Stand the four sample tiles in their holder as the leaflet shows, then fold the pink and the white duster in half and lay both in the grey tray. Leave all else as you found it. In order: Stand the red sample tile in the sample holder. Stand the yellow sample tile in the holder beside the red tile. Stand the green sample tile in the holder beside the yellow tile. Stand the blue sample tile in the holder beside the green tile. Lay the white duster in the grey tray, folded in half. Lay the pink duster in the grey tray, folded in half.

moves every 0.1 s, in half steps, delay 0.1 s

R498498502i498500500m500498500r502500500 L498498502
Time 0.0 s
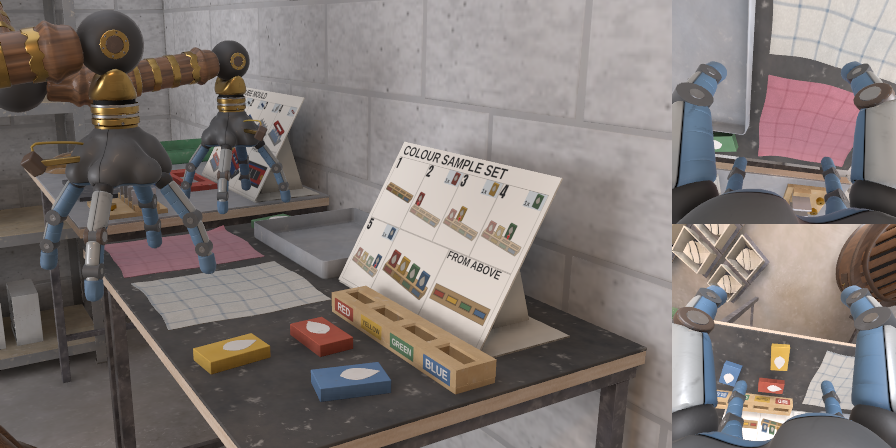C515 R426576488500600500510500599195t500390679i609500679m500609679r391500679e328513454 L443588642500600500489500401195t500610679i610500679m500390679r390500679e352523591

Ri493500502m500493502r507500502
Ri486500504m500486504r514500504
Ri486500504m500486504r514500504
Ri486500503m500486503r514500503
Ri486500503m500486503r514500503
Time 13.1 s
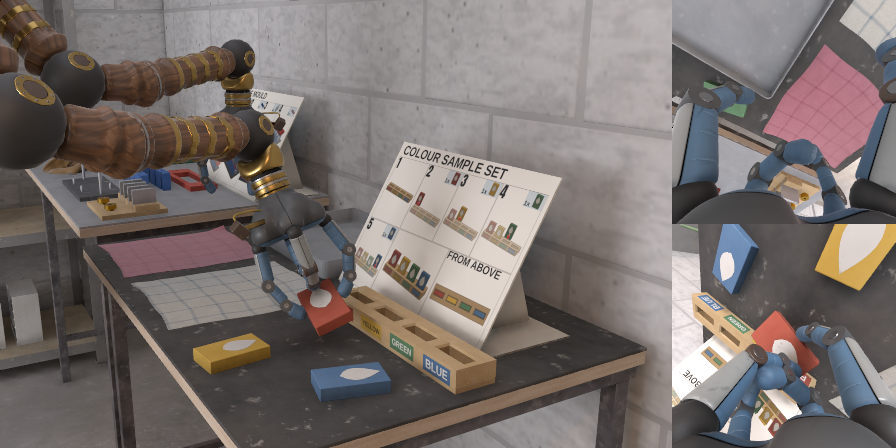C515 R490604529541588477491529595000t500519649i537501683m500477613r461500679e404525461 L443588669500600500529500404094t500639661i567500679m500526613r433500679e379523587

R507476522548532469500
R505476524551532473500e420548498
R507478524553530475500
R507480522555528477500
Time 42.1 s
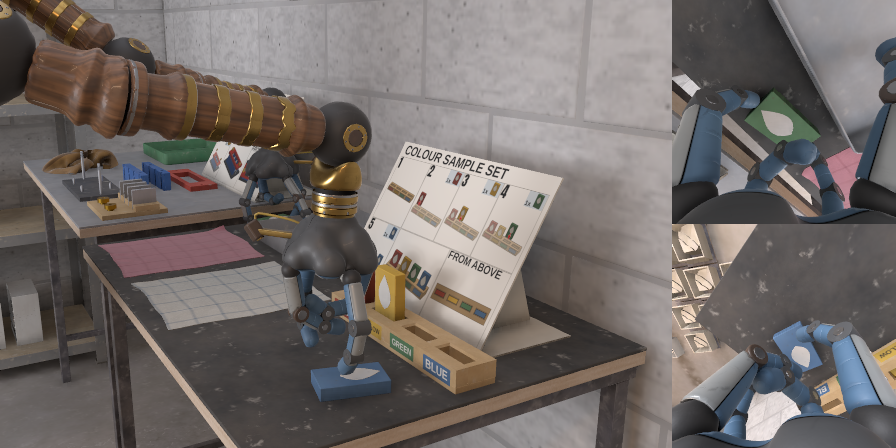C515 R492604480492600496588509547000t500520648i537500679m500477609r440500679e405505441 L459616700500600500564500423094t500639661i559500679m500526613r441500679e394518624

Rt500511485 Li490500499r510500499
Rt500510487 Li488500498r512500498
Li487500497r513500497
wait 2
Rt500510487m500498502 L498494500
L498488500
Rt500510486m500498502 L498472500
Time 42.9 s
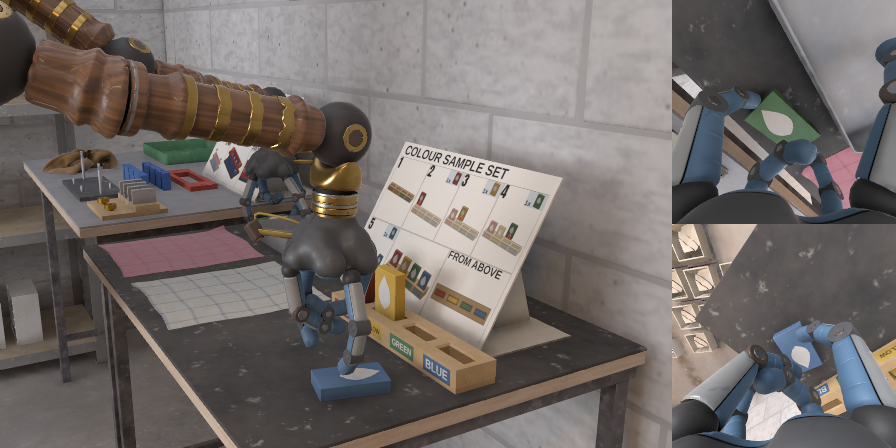C515 R492604480492600496588509547000t500520648i537500679m500477609r440500679e405505441 L459616700500600500564500423094t500639661i557500680m500526613r443500680e394518623

Rt500511484 L496454500
Rt500510486 L497440490
L499438478
L500448456e504486456
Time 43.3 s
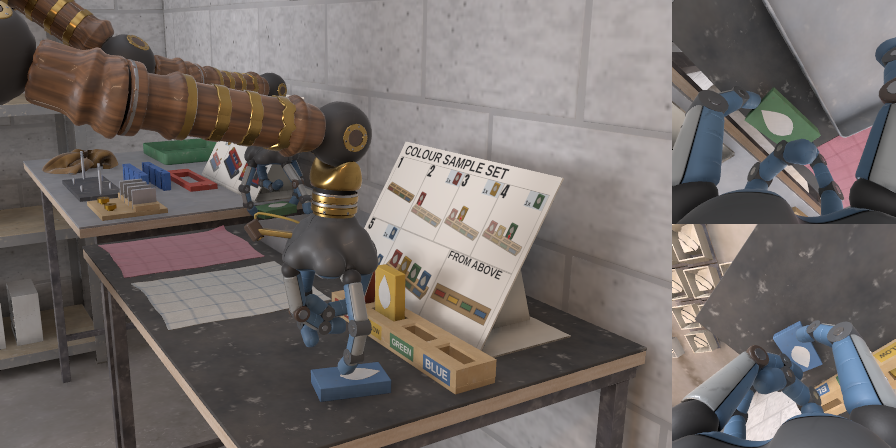C515 R492604480492600496588509547000t500521647i537500679m500477609r440500679e405505441 L459606699500600500564500423094t500639661i557500680m500526613r443500680e394517619

L501460436500502500500e499490444
L502474414500504500500e488496433
L501486400e480502429
L503490394500504502500e476502429
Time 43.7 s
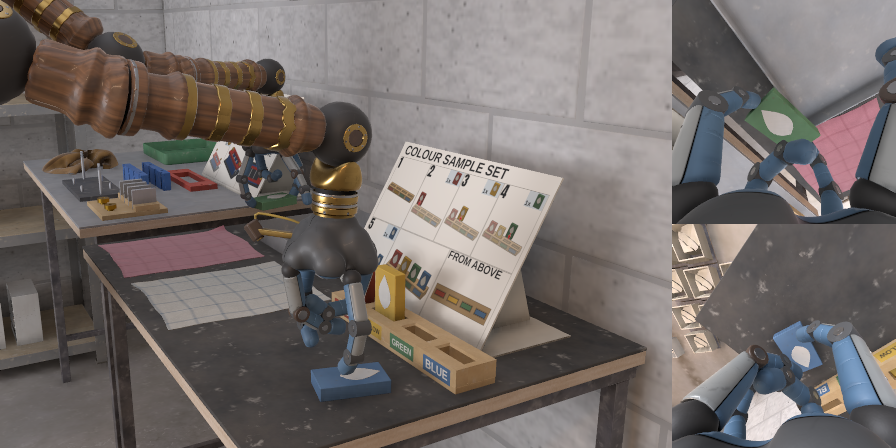C515 R492604480492600496588509547000t500520648i537500679m500477609r440500679e405505441 L460599683501600500562500422094t500639661i557500680m500526613r443500680e393515605

Rt500510486 L505492394e477500433
Rt500511484 L505492394498504502500e475498435
Rt500511485 L503492394498504500500e475498437
Rt500510487e508494504 L503492394498504500500e473494439
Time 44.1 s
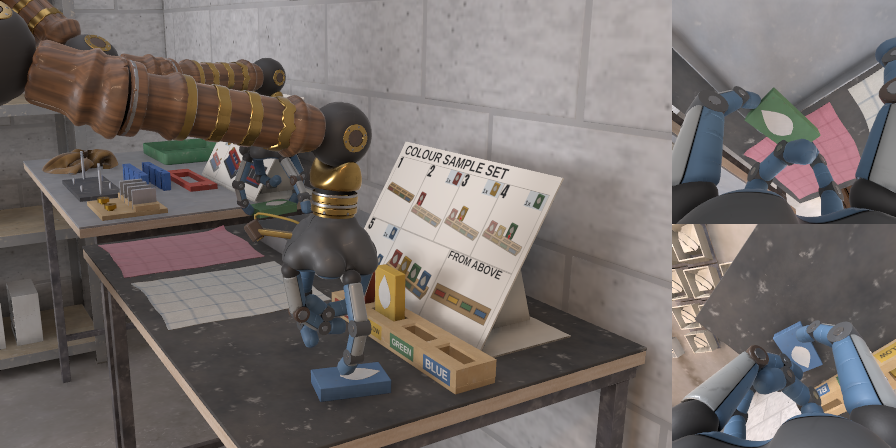C515 R492604480492600496588509547000t500521646i537500679m500477609r440500679e406505441 L461597659501600500560500420094t500639661i557500680m500526613r443500680e386516589

L502494392
L502498392500504502500
Rt500510487 L503502394
L505504394498504500500
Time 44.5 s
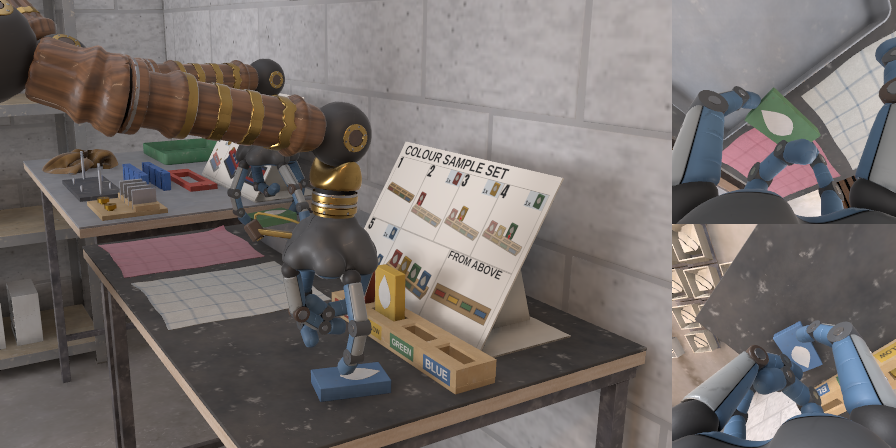C515 R492604480492600496588509547000t500521648i537500679m500477609r440500679e406505440 L462597635500600501558501418094t500639661i557500680m500526613r443500680e378516575

Rt500510487 L505504394498504500500e476488459
Rt500510486 L503504394498504500500e478486461
Rt500511484 L503504394498504500500e478488463
Rt500510486 L503506394500504500500e480490467
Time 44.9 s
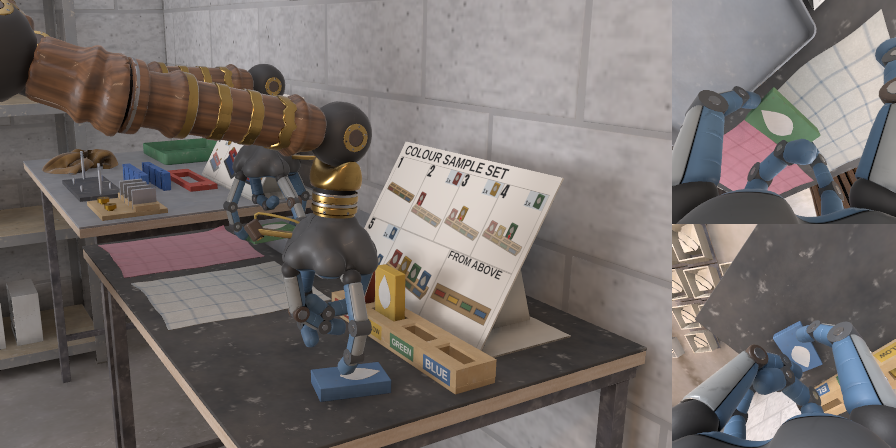C515 R492604480492600496588509547000t500520648i537500679m500477609r440500679e406504441 L463599611500600500556500417094t500639661i557500680m500526613r443500680e371515565

L503506394500504500500e482488471
L503504394498504500500e485486475
L503504394498504498500e489486479
L503506394500504498500e491486480
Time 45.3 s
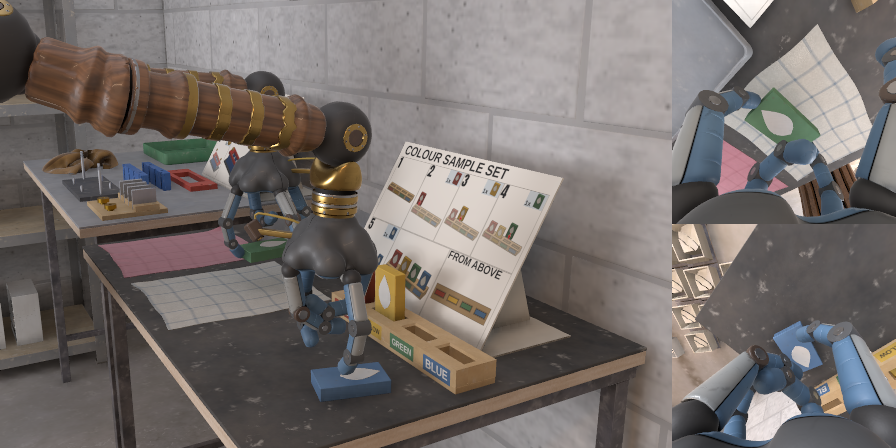C515 R492604480492600496588509547000t500521647i537500679m500477609r440500679e406505440 L464601587500600500553500415094t500639661i557500680m500526613r443500680e366513557

L503506396500504500500e497484484
L503504394498504500500e503484488
Rt500510486 L505502394498504498500e505482490
Rt500511484 L505504396498504498500e510482493
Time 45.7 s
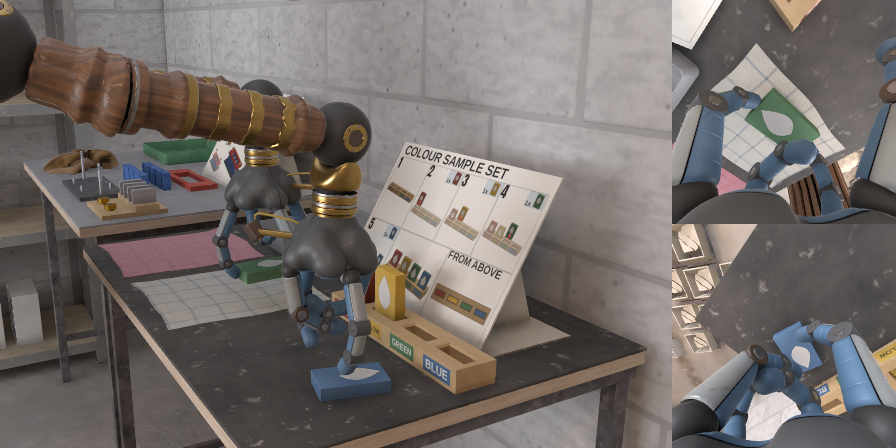C515 R492604480492600496588509547000t500520649i537500679m500477608r440500679e406505441 L465603563500600500551501414094t500639661i557500680m500526613r443500680e364510553

Rt500511485 L503508398498504498500e516484499
Rt500509487 L501516410e522488507
L500522424498502500500e529490517
L499532448498502500500e533496524
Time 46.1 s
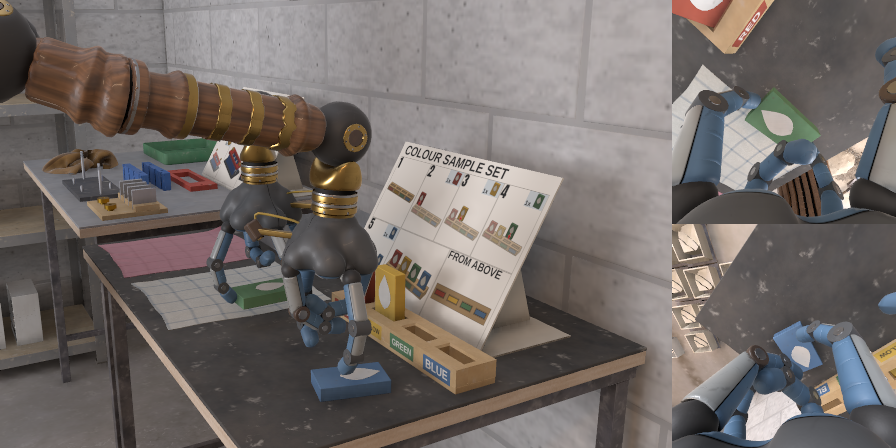C515 R492604480492600496588509547000t500521646i537500679m500477609r440500679e406505441 L466606542500600500549500413094t500639661i557500680m500526613r443500680e365506552

Rt500510487 L500536468498502498500e532500528
L499532486
L496524494
L496514500
